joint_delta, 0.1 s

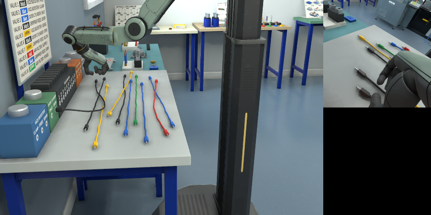R joints 20 33 57 -31 -108 145, 551 -310 895, 13 -23 -96, -96 -26 -7, 10, tips 22 36 129, 23 78 131, 7 52 89, -13 48 79. Torso joints 768. Base. Camera 275 1443 1357, -3 -94 -35, -100 4 -1

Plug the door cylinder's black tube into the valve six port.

R502503486501511504501t500500500i499500500m500500500r500500500 B500500500
